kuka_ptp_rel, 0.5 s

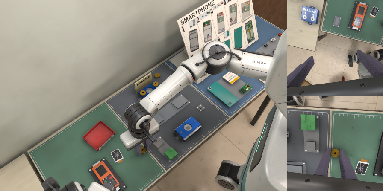R joints 96 -9 -105 61 -77 79 -85, 483 93 817, 0 0 -100, 46 89 0, 24. L joints -23 125 34 95 122 -93 23, 421 390 1035, 0 0 -100, 0 -100 0, 128. Torso joints 278. Base. Camera 246 396 1743, 32 -47 -83, -87 -48 -6

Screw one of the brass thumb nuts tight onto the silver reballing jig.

R: PTP_REL {A1 2.99, A2 0.14, A3 -0.22, A4 0.48, A5 2.84, A6 0.85, A7 -0.50}
R: GRIP(0.5)
L: PTP_REL {A1 0.06, A2 0.04, A3 0.04, A4 -0.08, A5 0.06, A6 -0.11, A7 -0.03}
SET_torso({t1 -0.9})
